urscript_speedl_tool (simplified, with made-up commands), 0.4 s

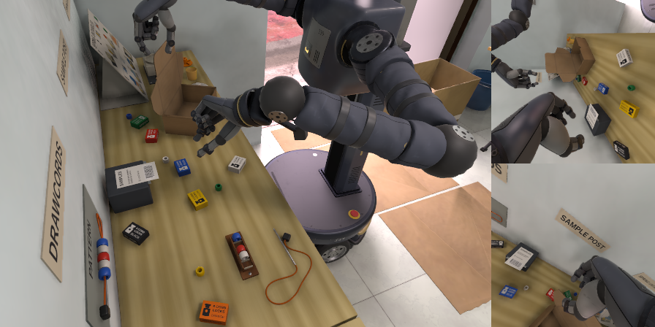R -211 326 756, 0 100 0, -96 0 -26, 21, tips 15 22 124, 15 72 125, 6 44 75, -10 40 66, -21 39 59. L -89 421 514, -68 71 -19, 26 0 -96, 21, tips 15 -22 124, 15 -72 126, 7 -44 74, -10 -40 66, -22 -39 59. Base. Camera 628, 1 68 73, 100 -1 0

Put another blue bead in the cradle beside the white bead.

right: speedl(in_tool([-0.003, 0.001, 0.000, 0.00, 0.00, 0.00]), a=5)
right: rq_move(200)
right: set_thumb([0.000, 0.000, 0.000])
right: set_index([0.000, 0.000, 0.000])
right: set_middle([0.000, 0.000, 0.000])
right: set_ring([0.000, 0.000, 0.000])
right: set_little([0.000, 0.000, 0.000])
left: speedl(in_tool([-0.001, -0.003, 0.002, 0.00, 0.00, 0.00]), a=5)
left: rq_move(198)
left: set_thumb([0.000, 0.000, 0.000])
left: set_index([0.000, 0.000, 0.000])
left: set_middle([0.000, 0.000, 0.000])
left: set_ring([0.000, 0.000, 0.000])
left: set_little([0.000, 0.000, 0.000])
set_base([0.094, -0.008, -0.464])
